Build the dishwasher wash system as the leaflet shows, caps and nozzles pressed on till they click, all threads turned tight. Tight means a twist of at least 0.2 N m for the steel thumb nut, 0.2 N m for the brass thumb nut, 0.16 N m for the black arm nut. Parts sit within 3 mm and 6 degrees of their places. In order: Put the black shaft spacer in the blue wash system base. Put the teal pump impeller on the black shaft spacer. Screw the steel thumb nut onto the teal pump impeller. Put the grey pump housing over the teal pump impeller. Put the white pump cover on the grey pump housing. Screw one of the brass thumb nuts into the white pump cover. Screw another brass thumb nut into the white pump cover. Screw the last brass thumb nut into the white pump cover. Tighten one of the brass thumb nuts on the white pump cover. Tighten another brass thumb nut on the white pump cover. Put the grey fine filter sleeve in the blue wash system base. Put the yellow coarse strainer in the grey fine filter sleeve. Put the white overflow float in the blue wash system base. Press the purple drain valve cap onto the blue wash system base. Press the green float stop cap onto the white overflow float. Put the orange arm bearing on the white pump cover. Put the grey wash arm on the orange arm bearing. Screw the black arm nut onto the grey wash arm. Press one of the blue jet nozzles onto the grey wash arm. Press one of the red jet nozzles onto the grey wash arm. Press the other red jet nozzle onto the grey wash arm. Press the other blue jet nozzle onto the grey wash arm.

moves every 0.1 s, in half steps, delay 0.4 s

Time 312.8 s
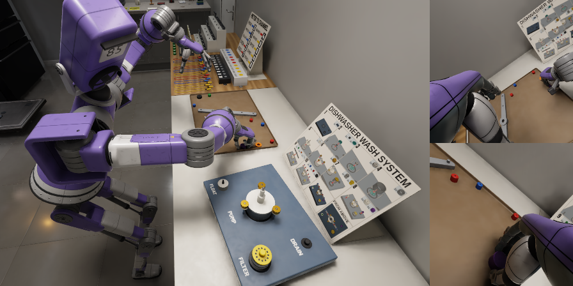C541 R532677444500600500595500530028t515525624i524567625m506569625r490540566e486608367 L479599479500600500401500485096t515512623i521394624m504394625r487393622e413585529

Rm500495500
Rm500498500
Rt500507499i499496499m500500499
Rt500511498i499494499m500500499r500500497
Rt500508498
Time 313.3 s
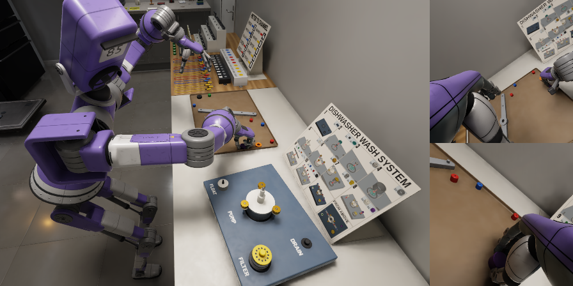C541 R532677444500600500596500530024t515525625i524565626m506563625r490540566e486608367 L479599479500600500401500485096t515512623i521394624m504394625r487393622e413585529

Rt501507499m500497499r500500497
Rt501508499i499494499m500496499r500500497
R500494500t501509498
R501488499r500500497e501486499
R505474488r500501497
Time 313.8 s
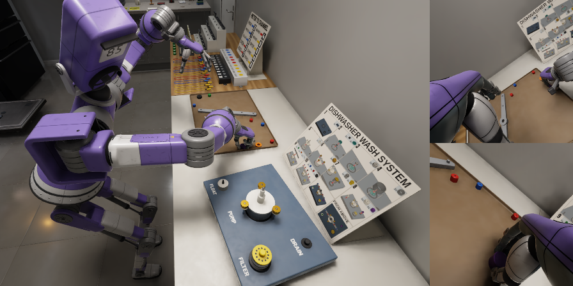C541 R532677444500600500596500530021t515527624i524564625m506564625r490540563e486608367 L479599479500600500401500485096t515512623i521394624m504394625r487393622e413585529

R508462473500502500500m500496498
R518460444501506501500
R524468419500508503500r500501498e499476429
R530472403499508501500e496476424
R531474402500508500500t501510498e491478423
